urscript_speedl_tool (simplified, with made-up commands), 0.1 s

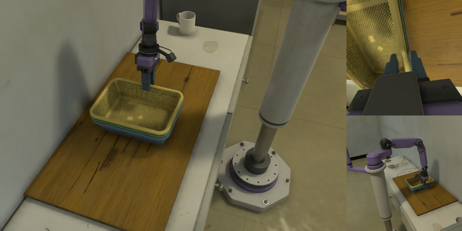R -97 712 786, -7 98 -21, 31 22 92, 30. Camera 833, -1 75 67, 100 1 0

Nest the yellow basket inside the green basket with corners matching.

speedl(in_tool([0.000, 0.000, 0.000, 0.00, 0.00, 0.00]), a=5)
rq_move(158)
